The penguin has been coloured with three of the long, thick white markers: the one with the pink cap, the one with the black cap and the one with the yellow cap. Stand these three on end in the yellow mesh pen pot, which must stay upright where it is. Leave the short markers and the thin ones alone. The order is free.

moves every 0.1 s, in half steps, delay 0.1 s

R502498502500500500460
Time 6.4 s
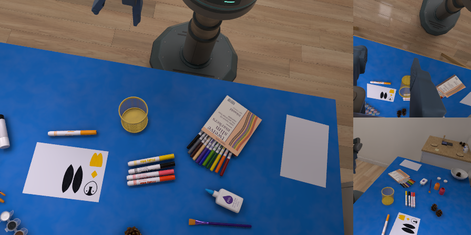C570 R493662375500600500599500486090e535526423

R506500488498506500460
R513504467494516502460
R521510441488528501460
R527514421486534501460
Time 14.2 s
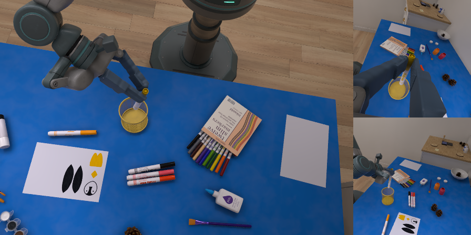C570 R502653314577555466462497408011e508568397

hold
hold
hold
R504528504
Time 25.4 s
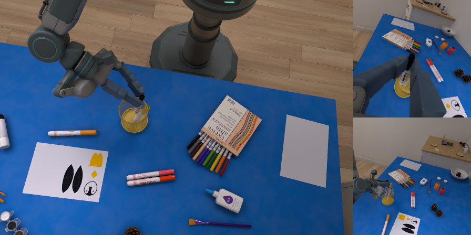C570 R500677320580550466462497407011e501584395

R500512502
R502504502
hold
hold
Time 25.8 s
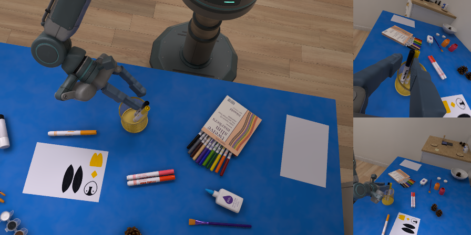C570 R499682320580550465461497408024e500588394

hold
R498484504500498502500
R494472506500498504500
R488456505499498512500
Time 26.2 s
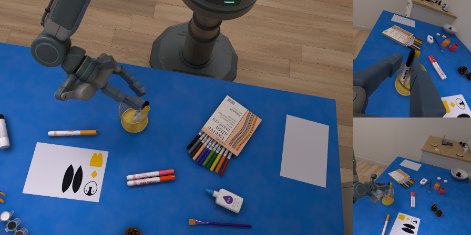C570 R499680321579550466462497407024e500588395

R484446507499498520500
R482434503499496530500
R484432497498494538500
R495436480500494542500
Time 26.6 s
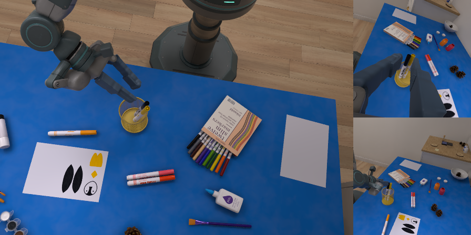C570 R495669321571562467465491407024e503575397

R506448464500494542500
R522474449502492540500
R532498443502492540500
R538516442502494542500
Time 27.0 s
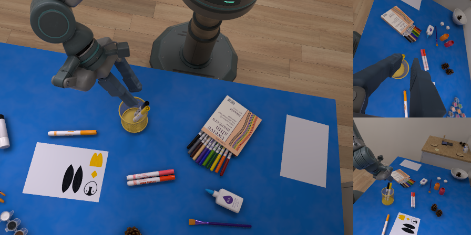C570 R497662313552580470474482405024e514561397

R538522444502494542500
R538530446504492542500
R536534447504492540500
R536538451504492540500
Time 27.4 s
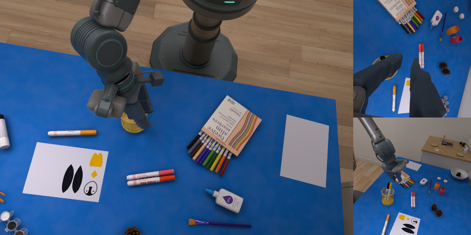C570 R504667301528593475485479404024e526559390

R534540453504492540500
R534544453504492540500
R532546453502492542500
R530548455498492542500
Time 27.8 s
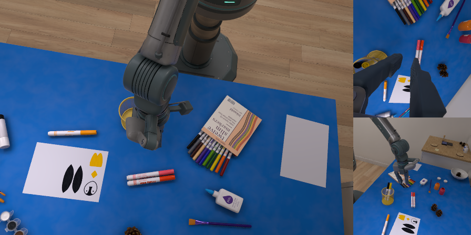C570 R510676291503598479497479402024e537562382

R528550457494492540500
R526554461490492536500
R523556465489494534500
R517552473487496525500
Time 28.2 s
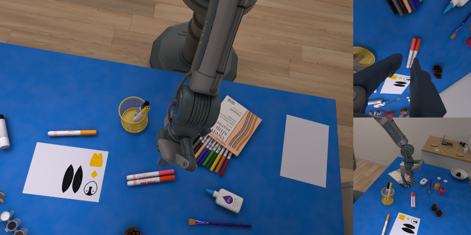C570 R516688282479594475508476403024e548569375

R513544481489498520500
R504530490494498512500
R504520498
R500506500498500500500
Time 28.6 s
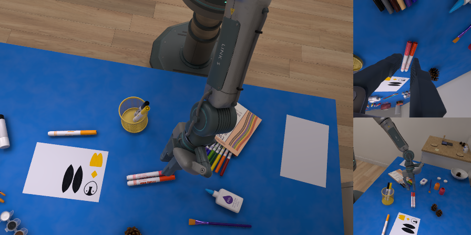C570 R518696278468589469514472405024e553576370

hold
hold
R500498504
R500502504
R502518504
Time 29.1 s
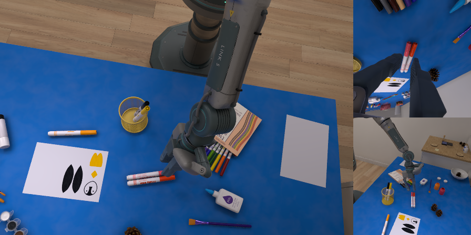C570 R518697278469589468513471405024e553577370

R502536502500502502500
R502542502
R502534500
R500522502
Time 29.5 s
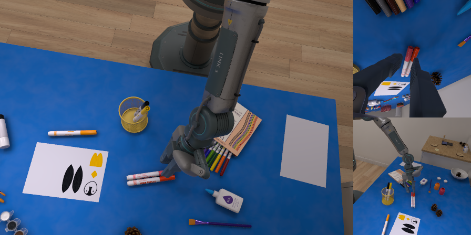C570 R519703278468589469513471405024e553582368

R500514504
R500506508
R499500512
R499502518
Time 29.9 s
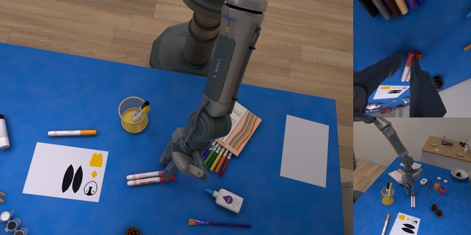C570 R518707278467589469513471405024e553584368

R499504520
R499510518
R499516518500500500496
R500512510
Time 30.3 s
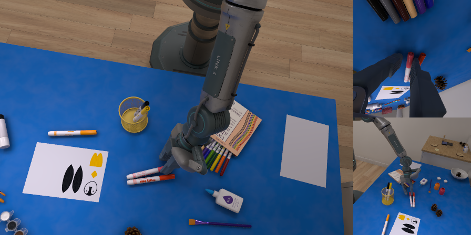C570 R518708281468589468513471405024e552583368

R500510510
R500506504500500500480
hold
R500504500
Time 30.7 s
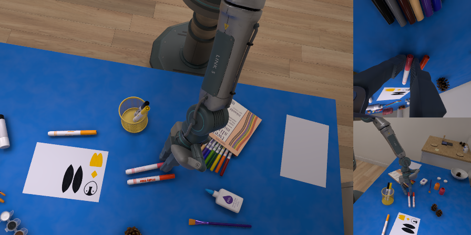C570 R518710283468589469513471405012e552583368

hold
hold
hold
R500490500500500498500
R500472502502500496500
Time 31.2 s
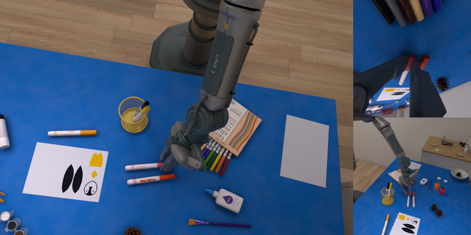C570 R518709283468589468513471405011e552583368

R498452504506502488500
R498436506511504480500
R498428506513506473500
R500422508511506466500
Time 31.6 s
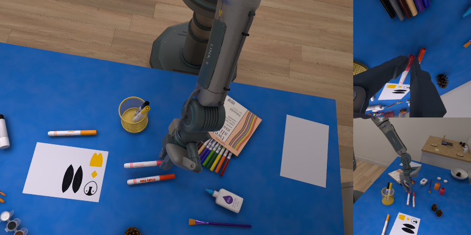C570 R517700283476593474508475404011e550578370

R499418512508506460500
R495414512504508460500
R493416516500508460500
R493418518498508460500
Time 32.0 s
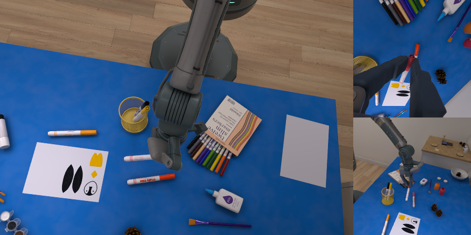C570 R517684285500598479497479402011e543571375

R491418520496508460500
R487418521494508462500
R485418525494508462500
R485422529496508460500
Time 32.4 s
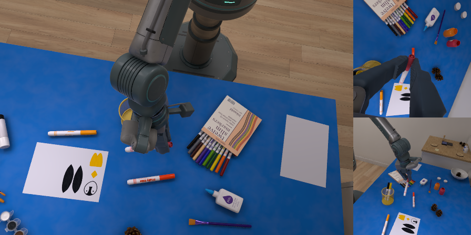C570 R514668289525594475486478404011e535564382

R483424533496508460500
R478428537498506460500
R474432543498506460500
R472440547500506460500
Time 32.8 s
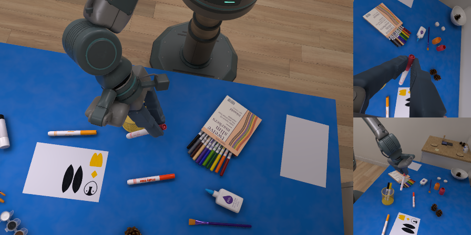C570 R510653295548583470475481405011e526561388

R468452555500506460500
R463468561500504460500
R466500557500504460500
R472528547502504462500
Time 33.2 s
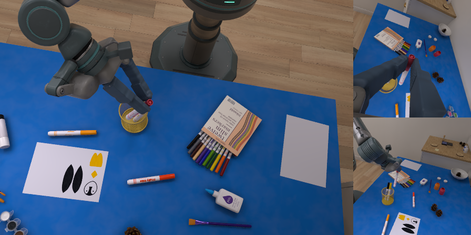C570 R502645306567566467466488407011e516562394

R485540531501504466500
R493536518501504474500
R502520508501502486500
hold
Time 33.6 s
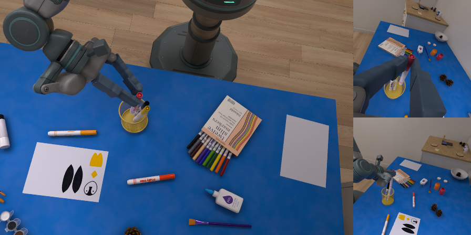C570 R499652311579551466462497408011e506573395

hold
hold
hold
R498528502
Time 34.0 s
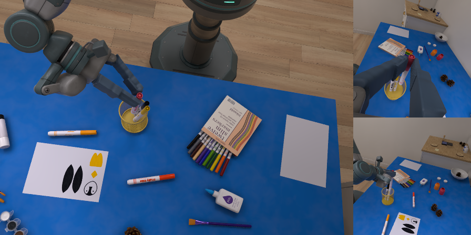C570 R499653312579550466462497408011e506575395

R494560502
R492588504
R490594504
R492590506
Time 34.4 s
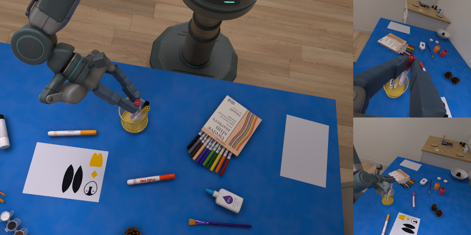C570 R497666312580550466462497407011e503583393

R494576504
R498554504
R500532502500502502513
R500512502
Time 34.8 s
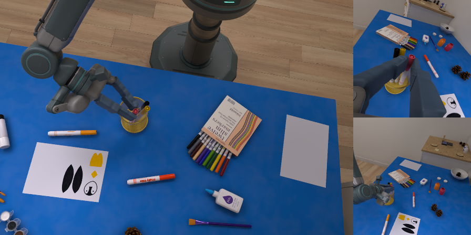C570 R496681312580550466462497407011e501595392

R502502502500500500500
hold
hold
hold
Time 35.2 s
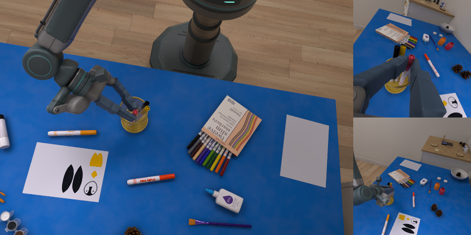C570 R496682312580550466462497408014e500597392

hold
hold
hold
hold
R496478506
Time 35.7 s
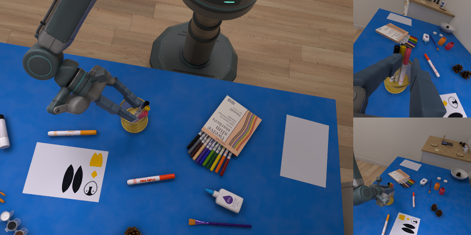C570 R496682312580550466462497408024e500597392

R488458507500500500516
R477432513
R473416515500500500540
R467402517500500500540
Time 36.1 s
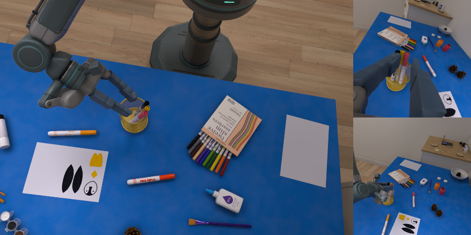C570 R492673314579550466462497408036e500593393

R469400519500500500540
R473414517500500500523
R479432513
R490462508
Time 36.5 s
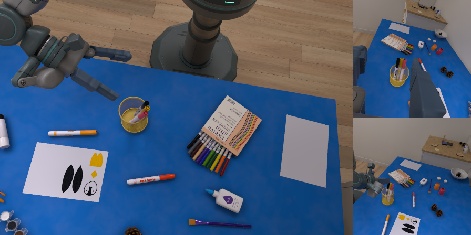C570 R486654317579550465461497408090e499583398

hold
hold
hold
hold
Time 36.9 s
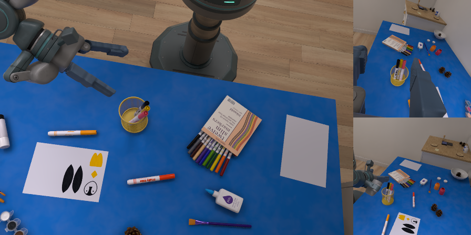C570 R485652317579550466462498408090e499582399

hold
hold
hold
hold
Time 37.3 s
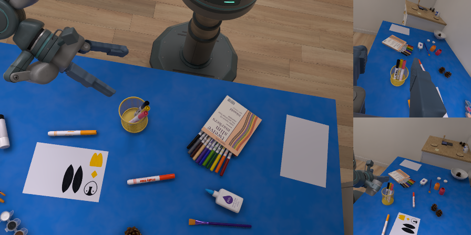C570 R485652317579550466462497408090e499582398

hold
hold
hold
hold
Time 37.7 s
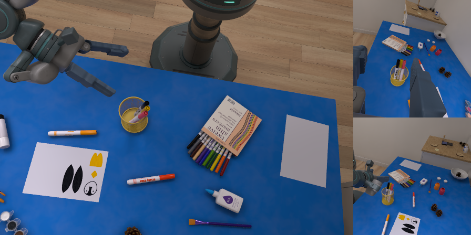C570 R485652317579550466462497408090e499582398

done
